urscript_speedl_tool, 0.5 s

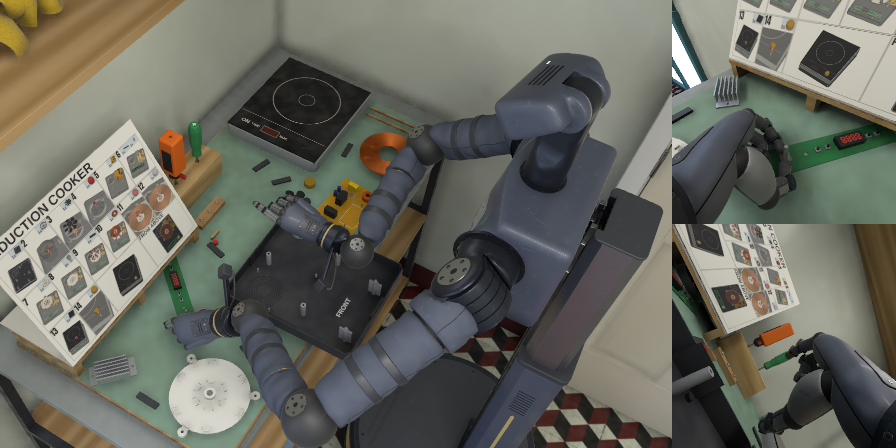R -33 1314 1039, -52 51 68, -72 -69 -4, 61, tips 15 -5 124, 15 98 125, 6 44 74, -10 40 66, -22 39 60. L -210 1417 818, -23 80 55, 92 -1 39, 3, tips 17 -33 107, 18 -58 108, 6 -45 62, -10 -43 56, -22 -42 51. Base. Camera 2253, 7 79 61, 100 -8 0

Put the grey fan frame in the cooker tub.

speedl(in_tool([0.056, 0.034, 0.033, 0.15, 0.41, -0.53]), a=5) # right
rq_move(181) # right
set_thumb([0.003, 0.034, -0.037]) # right
set_index([0.002, -0.042, -0.037]) # right
set_middle([0.000, 0.000, 0.000]) # right
set_ring([0.000, 0.000, 0.000]) # right
set_little([0.000, 0.000, 0.000]) # right
speedl(in_tool([0.000, 0.000, 0.000, 0.00, 0.00, 0.00]), a=5) # left
rq_move(255) # left
set_thumb([0.000, 0.000, 0.000]) # left
set_index([0.000, 0.000, 0.000]) # left
set_middle([0.000, 0.000, 0.000]) # left
set_ring([0.000, 0.000, 0.000]) # left
set_little([0.000, 0.000, 0.000]) # left
set_base([0.000, 0.000, 0.000])
